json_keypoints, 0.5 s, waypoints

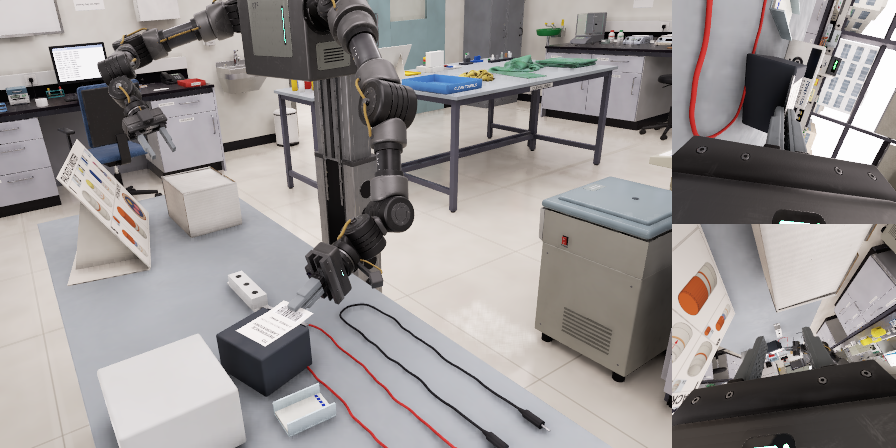R 491 -51 237, -11 69 -71, -99 -2 14, 50. L 554 677 80, 94 17 -30, 30 5 95, 3. Base. Camera 983 1382 580, -55 -74 -38, -78 62 -6
{"right": {"points": [504.8, -134.1, 322.2, 525.9, -50.4, 231.7, 456.5, -51.6, 241.6]}, "left": {"points": [442.0, 656.2, 116.8, 557.9, 677.2, 91.3, 551.0, 675.9, 69.2]}, "base": [0.0, 0.0, 0.000]}

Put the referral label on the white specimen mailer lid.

{"right": {"points": [504.4, -134.2, 322.4, 525.6, -50.5, 231.9, 456.2, -51.7, 241.8]}, "left": {"points": [431.9, 654.6, 131.3, 547.3, 675.5, 104.2, 541.3, 674.5, 85.1]}, "base": [0.1, 0.0, -0.001]}
